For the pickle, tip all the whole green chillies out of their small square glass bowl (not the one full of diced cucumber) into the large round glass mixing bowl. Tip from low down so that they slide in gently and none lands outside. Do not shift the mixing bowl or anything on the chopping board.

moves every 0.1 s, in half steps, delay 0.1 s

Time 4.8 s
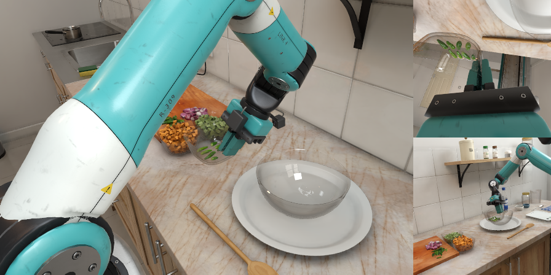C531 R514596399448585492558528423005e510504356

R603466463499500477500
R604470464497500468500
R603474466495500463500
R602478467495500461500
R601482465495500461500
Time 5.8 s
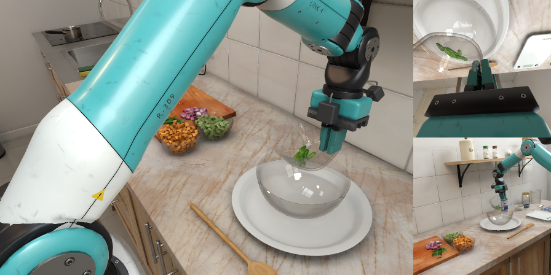C531 R563588381492599486563494423005e512500348

hold
hold
hold
R499498501500500492500
R499500501499500483500
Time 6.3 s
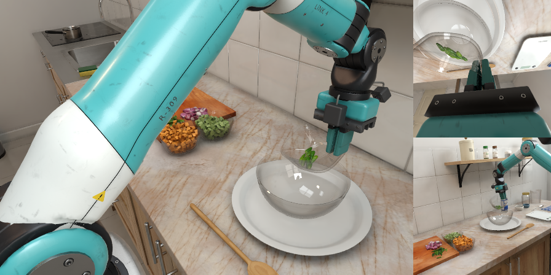C531 R563588381494599486563493423005e511500349

R493502502497500473500
R493506502495500466500
R490508502496498462500
R490508502496498462500
R486510501495500461500
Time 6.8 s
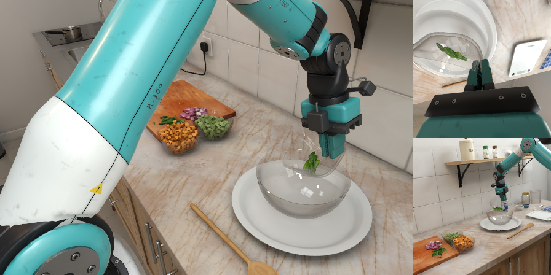C531 R561590381523596482558472424005e502495352

R486510504494500462500
R485512502494500462500
R485512502496500462500
R483512504496500462500
R485508502495500463500
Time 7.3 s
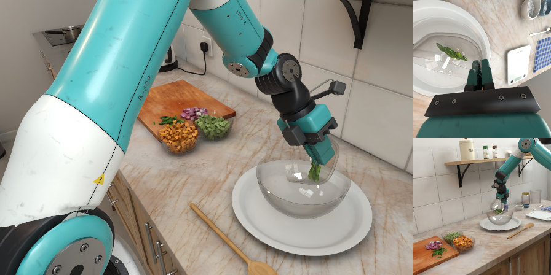C531 R558593382554581478544450425005e494496360

R485506502494500465500
R486504501495500466500
R487502502497500468500
R487500502497500470500
R487496502497500473500
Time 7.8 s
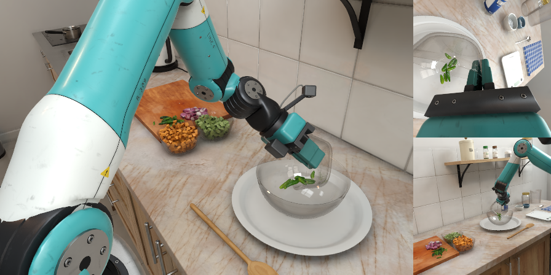C531 R554594383575560474527436428005e488503370

R490494502496500475500
R487492502497500473500
R485490502496500475500
R482488502496500475500
R483488501497500476500
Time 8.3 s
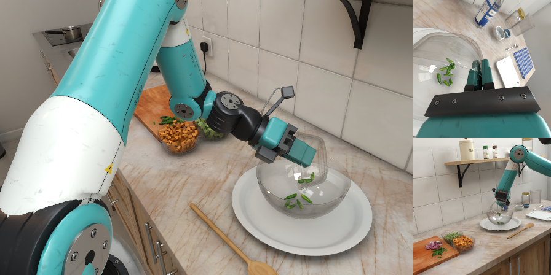C531 R551592383587541473511429430005e483510378

R482492502499500475500
R483492501497500476500
R487494502498500482500
R492494500498500487500
R496498502500500492500
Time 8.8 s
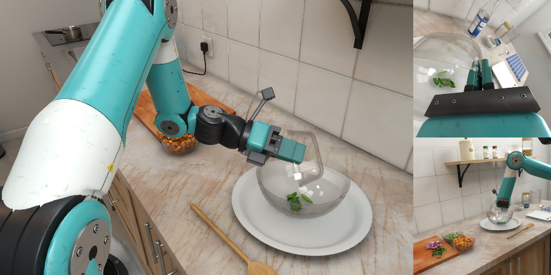C531 R547590384593524472499427432005e478518383

hold
hold
hold
R501486499502500507500
R504472498502500515500
R501454501506502527500
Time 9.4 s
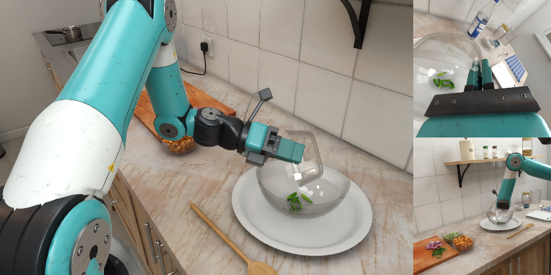C531 R547589384592526472500427432005e478513381

R495450506505502534500
R479450511506500538500
R467464516506498538500
R459476519506500538500
R453486522506500538500
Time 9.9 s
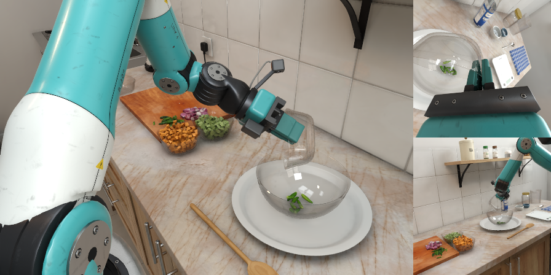C531 R541578387577558474525435428005e476493365

R449496524506500538500
R447502523506500538500
R447508523506502538500
R445512523506502538500
R443518524506500538500
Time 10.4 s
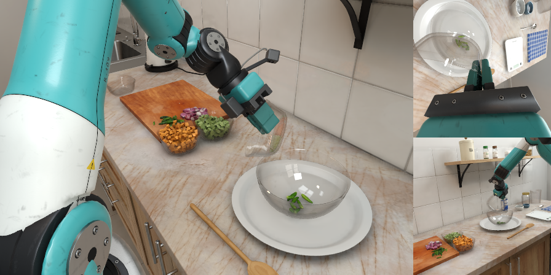C531 R528579393553582477545451425005e474487358

R445522523506500538500
R445524523505500539500
R443528524506502538500
R440534525506502538500
R442536523505502539500
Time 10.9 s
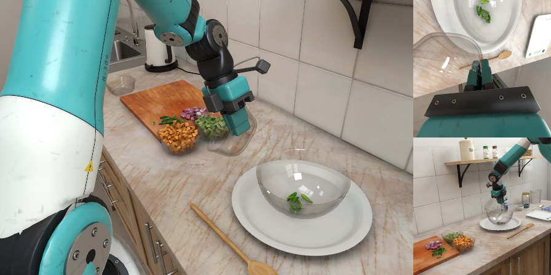C531 R514584398525595481557470424005e476486356

R443540522507500541500
R443546522507500541500
R444554520507502541500
R447558520505502539500
R451564518507502541500
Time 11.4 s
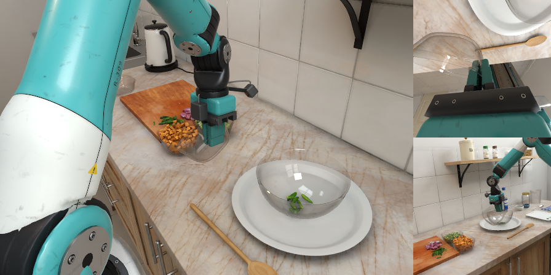C531 R500596404491599486564495423005e484492361

R454568518507502541500
R463572515507502541500
R467574510505500539500
R474576509505500537500
R479574505506502532500
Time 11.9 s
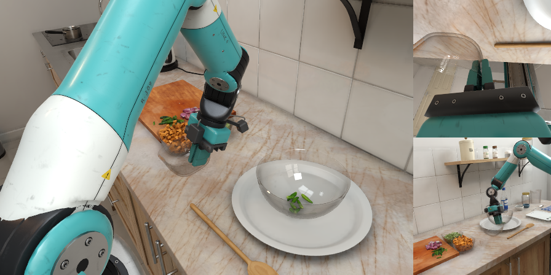C531 R490613408458590490561520424005e497509370

R486564504503502521500
R493548502
R497532500
R499520499
hold
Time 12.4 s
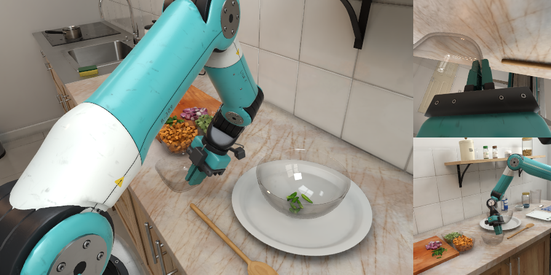C531 R487626408447585492558529424005e502520374

hold
hold
R500504500500500500540
hold
hold
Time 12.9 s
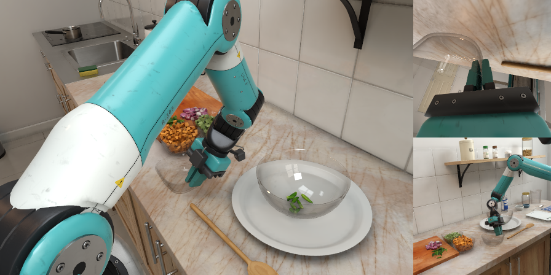C531 R487627409447584493558530424039e502520374

hold
hold
hold
R501494499
R503484494
R505464488
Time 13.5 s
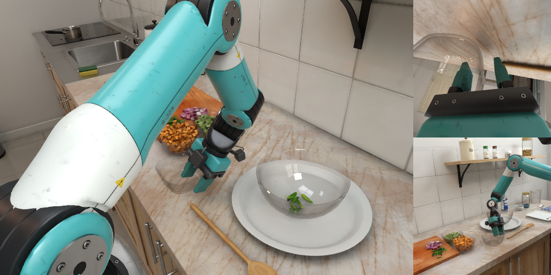C531 R487626408447585493558529424045e502519374

R510440480
R512420468
R509412454
R502418440
R496428427
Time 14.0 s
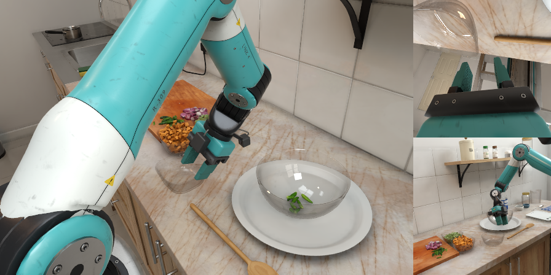C531 R489605396447585493558530424045e500502362

R493448432
R493466448
R495482469
hold
hold
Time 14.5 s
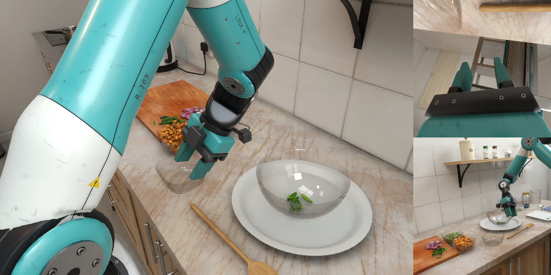C531 R488598387447585493558530424045e497492353

hold
hold
hold
hold
hold
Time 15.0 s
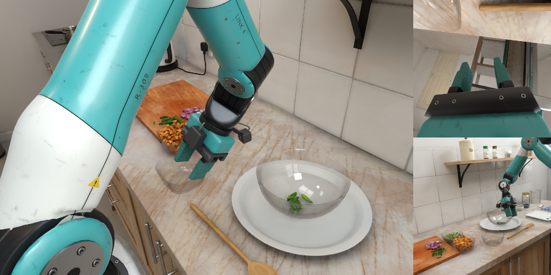C531 R488598387447585492558529424045e497492353

hold
hold
hold
hold
hold
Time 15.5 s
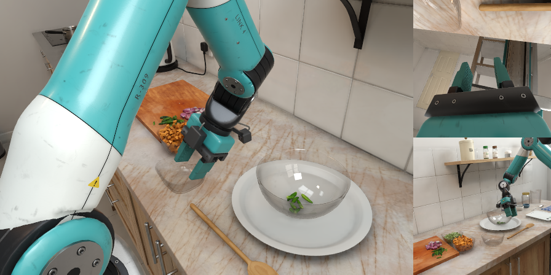C531 R488598387447585492558529424045e497492353

done
